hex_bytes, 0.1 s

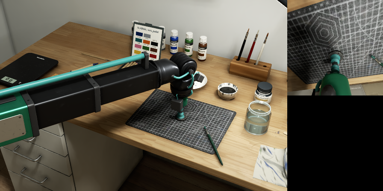R 99 768 931, 0 100 0, 88 0 -48, 0. Camera 775, -2 59 81, 100 3 0

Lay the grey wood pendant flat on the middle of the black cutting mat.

800800800800800800000
